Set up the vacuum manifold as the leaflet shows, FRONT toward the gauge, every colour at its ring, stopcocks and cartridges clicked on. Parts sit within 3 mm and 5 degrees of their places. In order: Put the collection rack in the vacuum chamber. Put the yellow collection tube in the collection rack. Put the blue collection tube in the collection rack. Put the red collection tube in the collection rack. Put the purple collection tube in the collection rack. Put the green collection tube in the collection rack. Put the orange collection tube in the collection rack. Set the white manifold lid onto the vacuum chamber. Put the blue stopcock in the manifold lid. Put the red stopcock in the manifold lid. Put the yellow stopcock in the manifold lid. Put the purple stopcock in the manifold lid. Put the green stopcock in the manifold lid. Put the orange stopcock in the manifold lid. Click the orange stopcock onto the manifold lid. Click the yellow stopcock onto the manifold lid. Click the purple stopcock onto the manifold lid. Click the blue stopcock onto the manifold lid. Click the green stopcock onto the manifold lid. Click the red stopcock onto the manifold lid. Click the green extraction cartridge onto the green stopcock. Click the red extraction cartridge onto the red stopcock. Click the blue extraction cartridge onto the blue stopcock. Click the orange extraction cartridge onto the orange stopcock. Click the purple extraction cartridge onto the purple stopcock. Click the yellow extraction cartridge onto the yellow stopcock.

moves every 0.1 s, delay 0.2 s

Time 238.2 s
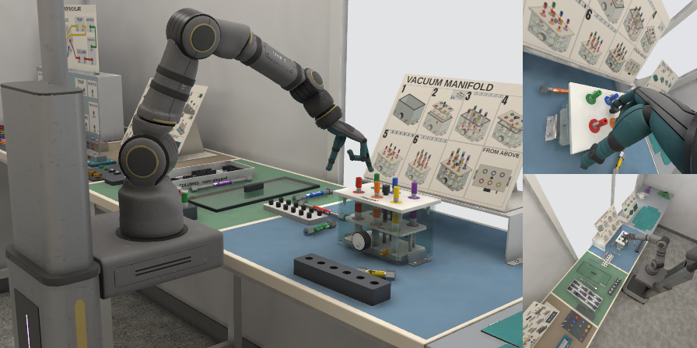C513 R549592649500600500599500487059t513489603i513585605m505536562e464515609

R464503540497496500500t500513500
R452504549496496500500t500512500i500493499
R444504553495495499500t500513500i500490500
R438505552495495499500t500512500i500489500
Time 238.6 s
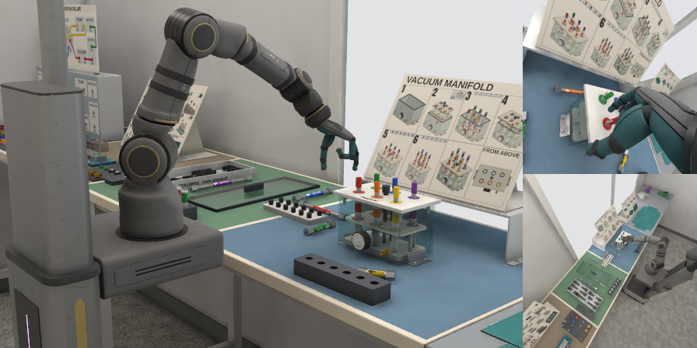C513 R540593660500600497600500491037t513505604i513573606m505536562e462514612

R436504549495495499500t500502500i500498500
R432505545495495499500t500505499i500494499m501500498
R430505542495495499500t500501500i500497500m501500500e502505518
R428505539495494500500t500499500i500499500
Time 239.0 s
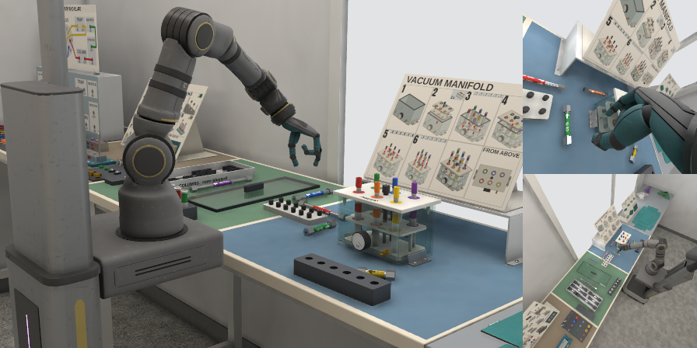C513 R520595678502600491600498496022t513515605i513564606m505536562e460514618

R427504535495495500500t500503500i500496500
R425504531495495499500t500501500i500499500
R423505527495495499500t500503500i500497500
R422505523495495499500t500501500i500501500
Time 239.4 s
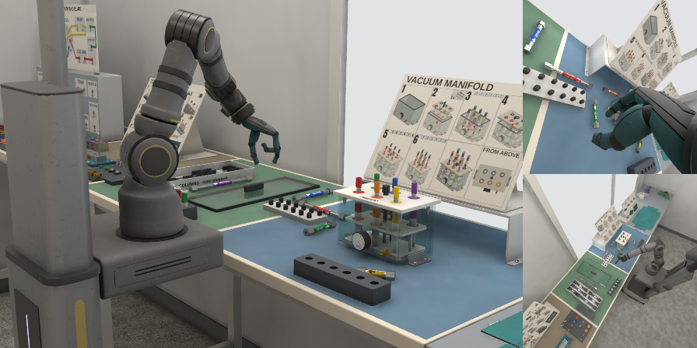C513 R495596692504599485600497503018t513517604i513560605m506536562e461517626

R422506520496495499500
R423508516496495499500e493517537
R427513513496496499500
R442522508497497500500
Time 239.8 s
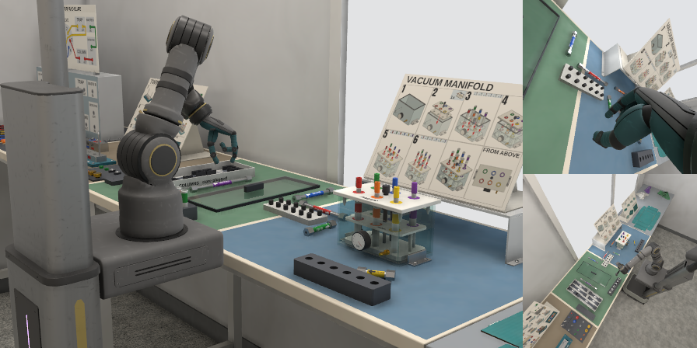C513 R468598700507598480599495509017t513519604i513560605m506536562e459521637

R459531505498498500500
R478532502
R491527500
R498516500
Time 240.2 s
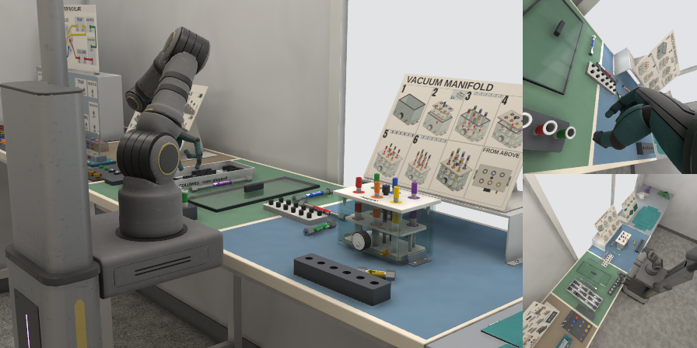C513 R449606704508597477599495513017t513519604i513560605m506536562e456528649

hold
R501502500
hold
hold
